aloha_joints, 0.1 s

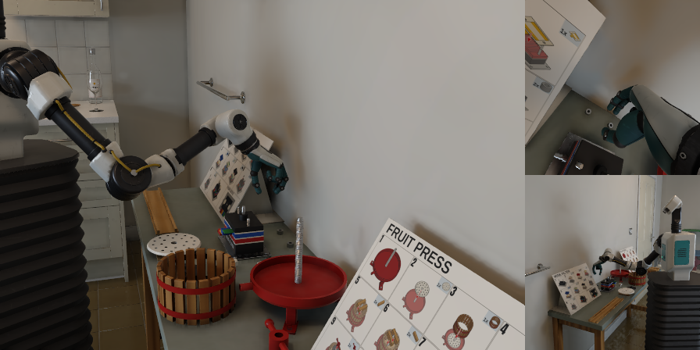R joints 26 33 90 15 -81 28, 540 -479 151, -1 0 -100, 87 -50 0, 35, tips 15 22 124, 23 72 125, 6 71 125, -10 40 66, -21 39 59. Torso joints 331. Base. Camera -490 -1453 596, 69 67 -27, 70 -72 1
[0.446, 0.573, 1.576, 0.254, -1.406, 0.485, 0.36, 0.015, 0.022, 0.124, 0.023, 0.072, 0.125, 0.006, 0.071, 0.125, -0.010, 0.040, 0.066, -0.021, 0.039, 0.059, 0.331, 0.000, 0.000, 0.000]

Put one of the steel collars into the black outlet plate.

[0.433, 0.584, 1.594, 0.264, -1.408, 0.495, 0.36, 0.015, 0.022, 0.124, 0.024, 0.072, 0.125, 0.006, 0.072, 0.125, -0.010, 0.040, 0.066, -0.021, 0.039, 0.059, 0.331, 0.006, -0.001, 0.032]
